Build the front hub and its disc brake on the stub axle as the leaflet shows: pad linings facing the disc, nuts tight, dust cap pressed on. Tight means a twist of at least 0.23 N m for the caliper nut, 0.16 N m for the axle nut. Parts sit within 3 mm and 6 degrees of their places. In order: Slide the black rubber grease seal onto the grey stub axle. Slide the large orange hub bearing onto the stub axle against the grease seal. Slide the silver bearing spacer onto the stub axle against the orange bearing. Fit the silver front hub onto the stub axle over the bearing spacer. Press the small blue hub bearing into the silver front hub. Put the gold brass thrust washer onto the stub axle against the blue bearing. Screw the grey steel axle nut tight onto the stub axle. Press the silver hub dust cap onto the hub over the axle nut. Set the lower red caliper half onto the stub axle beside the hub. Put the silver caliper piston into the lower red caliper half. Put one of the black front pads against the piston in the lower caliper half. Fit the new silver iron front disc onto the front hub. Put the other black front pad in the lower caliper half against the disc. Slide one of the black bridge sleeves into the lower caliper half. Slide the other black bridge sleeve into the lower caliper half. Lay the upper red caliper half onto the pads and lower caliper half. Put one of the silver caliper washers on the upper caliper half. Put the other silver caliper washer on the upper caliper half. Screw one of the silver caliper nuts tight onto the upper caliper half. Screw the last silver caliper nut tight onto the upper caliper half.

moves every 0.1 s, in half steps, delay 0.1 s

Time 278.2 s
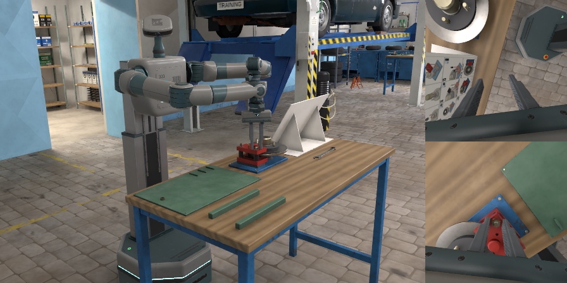C516 R544635692500600500401500489028e463566664 L551614784500600500405500531060e570561865

R496498500500346500500
R496498500500352500500
R496498500500390500500
R498498500500434500500
hold
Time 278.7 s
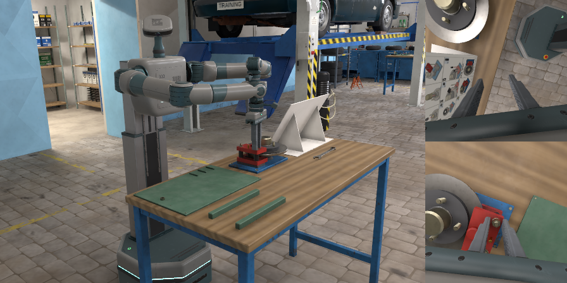C516 R544635692500600500456500410028e463565664 L551614784500600500405500531060e570561865

hold
hold
hold
R496498500500504500481
R496498500500514500500
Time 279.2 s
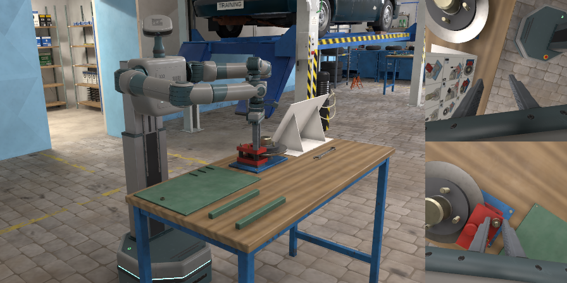C516 R544635692500600500467500406028e463565665 L551614784500600500405500531060e570561865

R496498500500550500500
R496498502500592500500
R496498502500628500500
R496498502500646500500
R496498502500654500500
